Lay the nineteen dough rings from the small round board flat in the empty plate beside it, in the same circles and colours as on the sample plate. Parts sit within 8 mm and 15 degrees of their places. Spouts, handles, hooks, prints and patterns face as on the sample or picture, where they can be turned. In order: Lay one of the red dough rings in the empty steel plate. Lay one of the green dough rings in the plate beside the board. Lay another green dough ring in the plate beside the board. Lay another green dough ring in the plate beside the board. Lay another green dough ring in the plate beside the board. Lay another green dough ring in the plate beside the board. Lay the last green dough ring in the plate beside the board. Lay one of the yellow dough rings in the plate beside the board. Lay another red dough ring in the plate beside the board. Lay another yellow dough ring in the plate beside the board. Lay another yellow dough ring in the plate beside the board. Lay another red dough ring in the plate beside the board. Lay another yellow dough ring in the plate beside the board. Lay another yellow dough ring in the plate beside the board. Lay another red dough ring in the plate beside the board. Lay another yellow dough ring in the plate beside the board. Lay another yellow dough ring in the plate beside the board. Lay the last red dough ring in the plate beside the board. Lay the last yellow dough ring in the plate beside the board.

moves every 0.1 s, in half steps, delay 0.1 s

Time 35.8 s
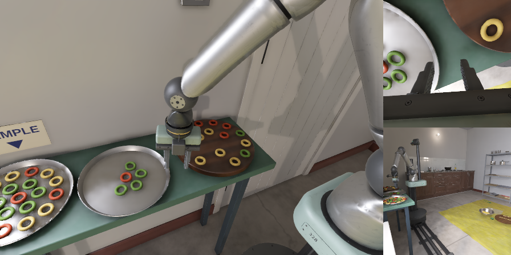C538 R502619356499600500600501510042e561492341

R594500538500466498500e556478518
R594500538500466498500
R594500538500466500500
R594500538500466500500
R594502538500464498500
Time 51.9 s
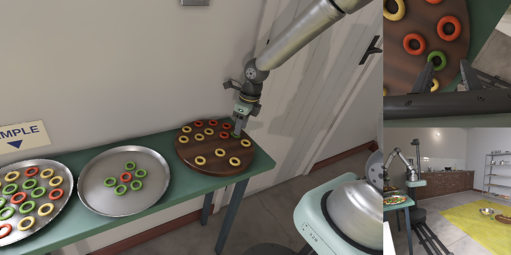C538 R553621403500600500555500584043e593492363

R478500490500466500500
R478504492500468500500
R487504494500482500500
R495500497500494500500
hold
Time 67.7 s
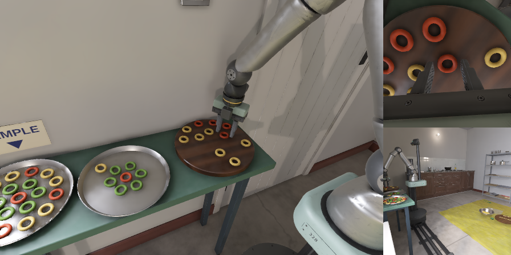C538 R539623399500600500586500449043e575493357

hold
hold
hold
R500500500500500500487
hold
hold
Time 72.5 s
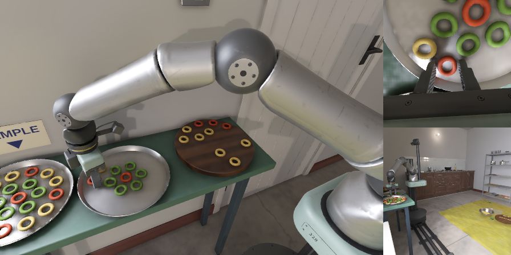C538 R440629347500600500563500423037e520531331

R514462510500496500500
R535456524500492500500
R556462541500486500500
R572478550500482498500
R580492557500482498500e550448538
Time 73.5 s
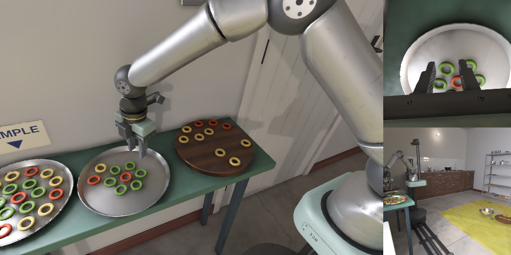C538 R470619368499600500580501441037e540508343

R582500558500482500500e549474536
R582500558500482500500
R580502557500482500500
R575506551500480498500
R563510543500484498500
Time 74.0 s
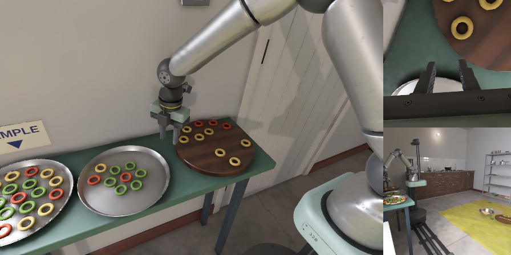C538 R494619385499600500590501457037e555501353

R542514531500488500500
R521514516
R507508507
hold
hold
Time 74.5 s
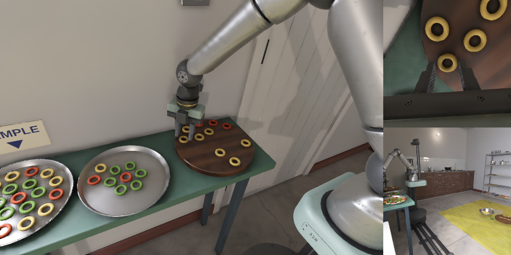C538 R502622391500600500593500464037e558500355

hold
R500512498500500500505
R500522498
R500516498
hold
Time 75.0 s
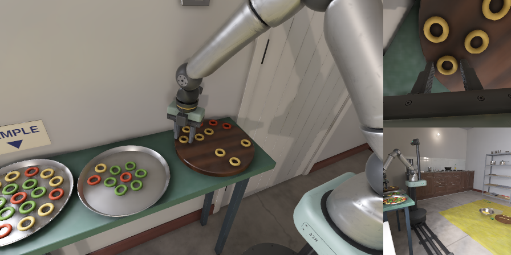C538 R502625391500600500593500464042e557502356

hold
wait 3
R500502500500500500488
hold
hold
hold
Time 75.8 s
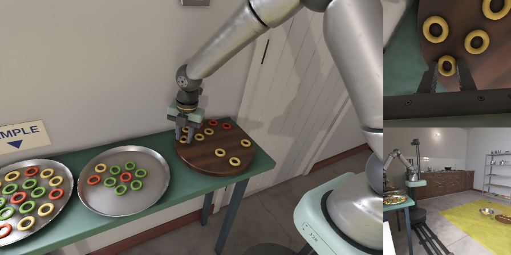C538 R502625390500600500593500464030e556502356

R500490500
R498476498
R483468483
R458472461e492494479
R439480444e480502477
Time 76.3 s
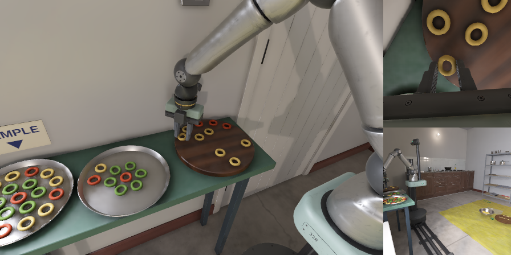C538 R500620388500600500593500464030e557500354

R429490436e467510474
R426498428e460516471
R424500429e458518471
R424500431
R424500431
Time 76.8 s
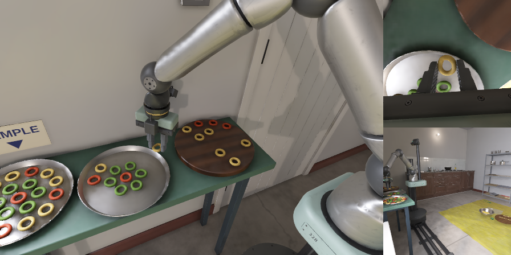C538 R480618369500600500593500464030e548503347

R426500430
R426500430
R426502428
R424502429e456538471
R427508432e457544475
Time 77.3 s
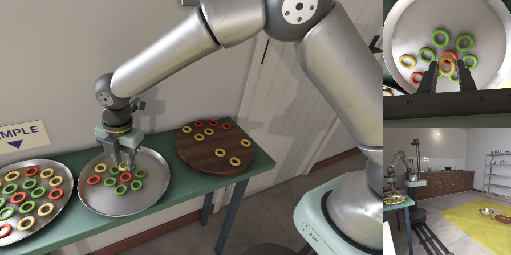C538 R457618348500600500593500464030e533513336

R432516437
R446522451
R468530471
R486526488
R495512497
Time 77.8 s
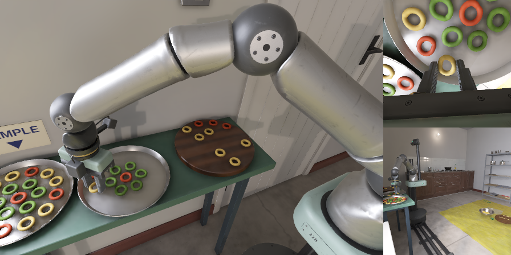C538 R445624337500600500593500464030e525523331

hold
hold
hold
R500516500
R500530500
R500524500
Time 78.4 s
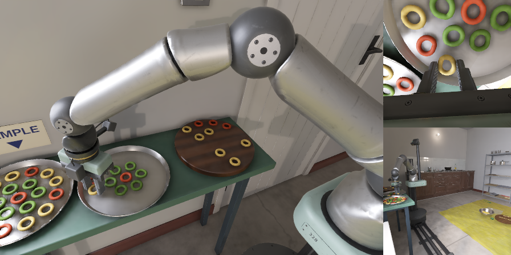C538 R445626337500600500593500464030e524524331

hold
hold
R500500500500500500507
hold
hold
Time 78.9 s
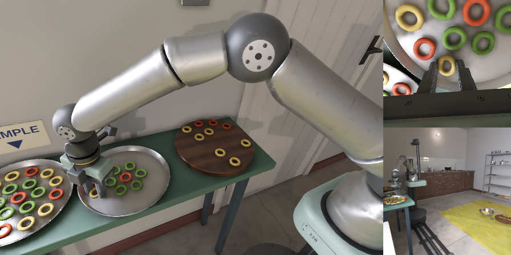C538 R445629337500600500593500464036e523525331

hold
R500498500
R502484500
R505466503500498500500
R524456520500494500500
R548458538500492500500
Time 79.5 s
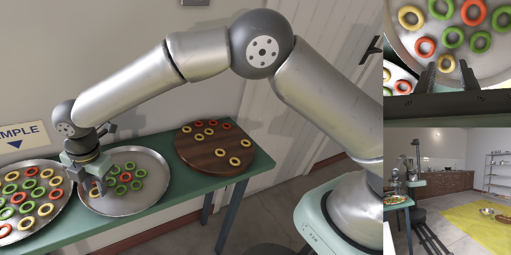C538 R445625337500600500594500465037e525523331

R567472555500490500500
R576488561500486500500e550452540
R581496566500486498500e551458544
R581498566500486498500
R581500564500486500500
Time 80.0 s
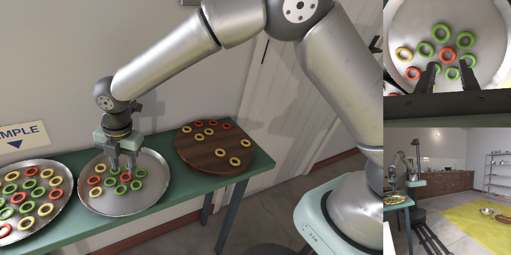C538 R465619354500600500597500477037e540507341

R581500566500486500500
R581500566500486498500
R581500564500486498500
R581500566500486500500e551478533
R581500566500488500500e551482533
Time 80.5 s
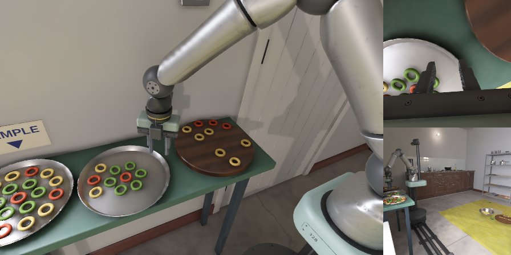C538 R488619372500600500600500490037e554500349

R581500566500488498500e548484530
R579500565502486500500e546486528
R576504561500486500500
R569508556500486500500
R553512543500490498500
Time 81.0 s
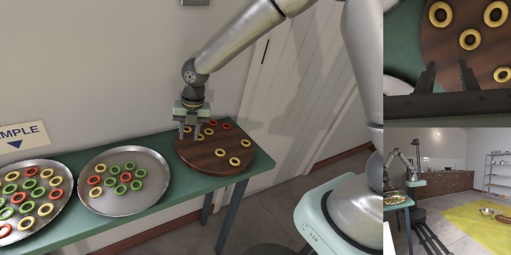C538 R510619389499600500600501503037e567497357

R533516526500494498500
R514512512
hold
hold
hold
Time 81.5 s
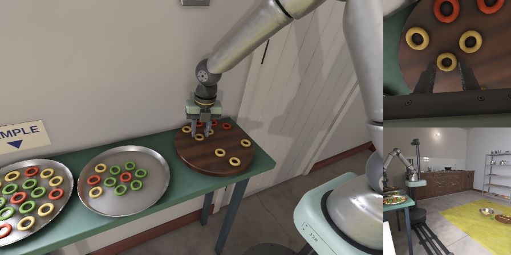C538 R516622394500600500600500507037e568497360

R500512502500500500505
R500522502
R498516502
hold
R500500500
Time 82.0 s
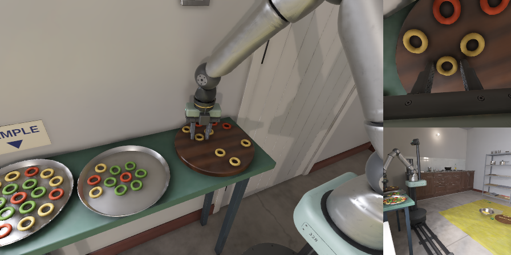C538 R516625395500600500600500507042e566499361

hold
hold
hold
R500500500500500500488
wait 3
R498492498
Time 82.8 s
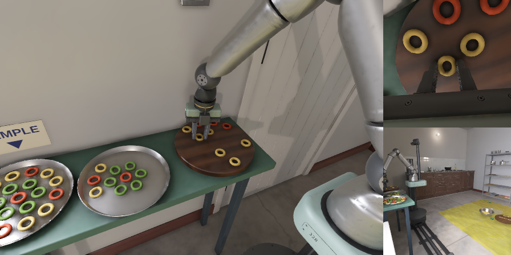C538 R516625395500600500600500507030e566499361

R497476496
R483468483
R462472460500498500500
R442480441
R434490431500498500500e471502475
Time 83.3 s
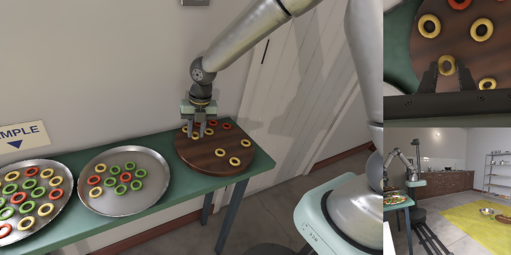C538 R508618387500600500600500508030e565496355

R430498427500496500500e465508478
R430500427e461510475
R429500426500498500500e458512473
R429500426500498500500e458516473
R430502427500496500500e458518473
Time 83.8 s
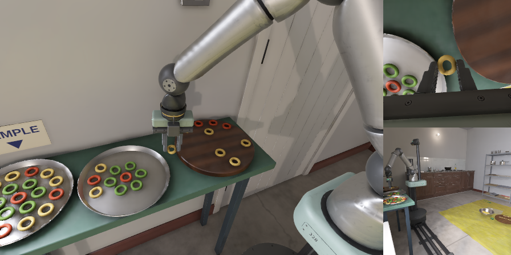C538 R491618368500600500599500511030e556498349

R430500427e458518473
R428500428500498502500
R428500428
R429502426500496500500
R430502427
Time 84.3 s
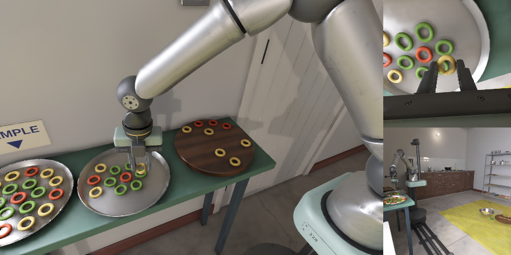C538 R469618346500600500599500514030e541506339

R432508429
R437516434500498500500e457540477
R450524448500496500500
R470530469
R487524486
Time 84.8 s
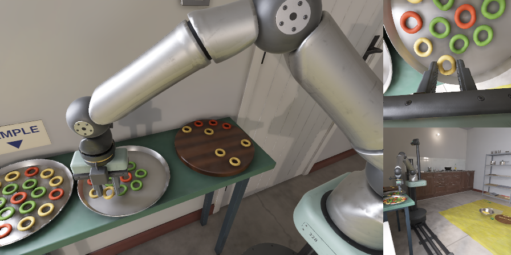C538 R455622331501600500599499516030e532514334

R495512497
hold
hold
hold
R500516500
R500530500
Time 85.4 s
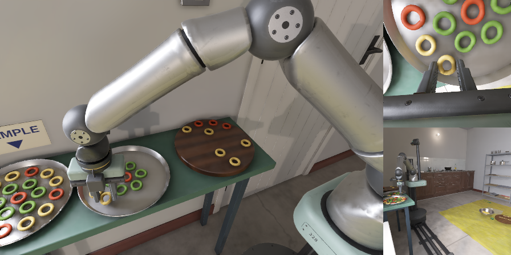C538 R454625330500600500599500516030e529517333

R500524500
hold
hold
R500500500500500500507
hold
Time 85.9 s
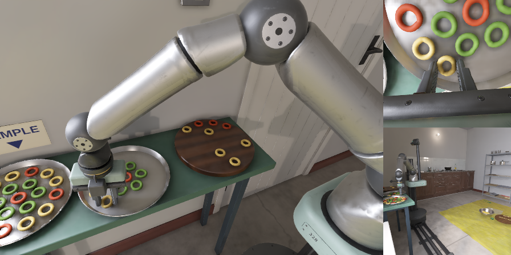C538 R454629330500600500599500516030e528519333

hold
hold
R500496500
R500482502
R505464505498498500500
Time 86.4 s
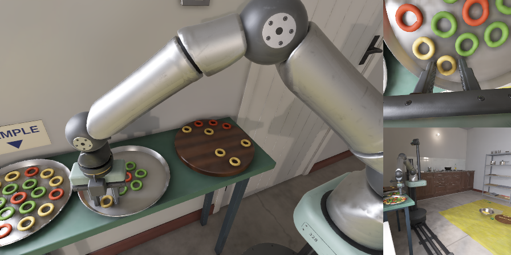C538 R454628330500600500599499516037e528519333

R527456524498494500500
R549460546500492500500
R566474563500490500500
R576488571500488500500
R581496575500486500500e554464541
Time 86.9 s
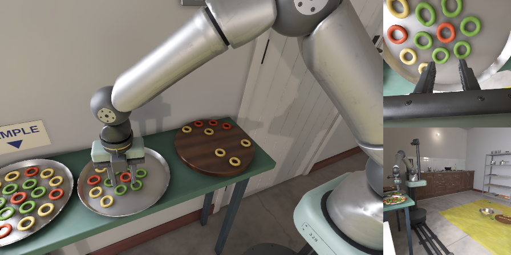C538 R468619344500600500597500524037e541506339

R581498575500486500500e554470541
R581500575500488500500e554472537
R583500574502488498500e551476535
R581500575502486498500e551478533
R581500577500486500500
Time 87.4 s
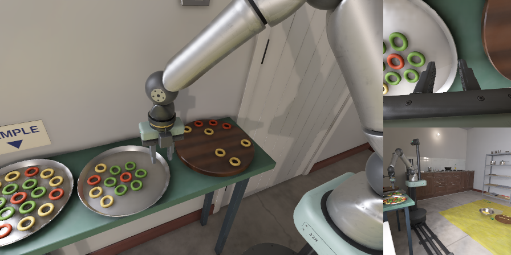C538 R490619364500600500593500537037e556499349

R581500577500486500500
R581500575500488498500
R579500575500488498500
R581500575500486500500
R581500575500486500500
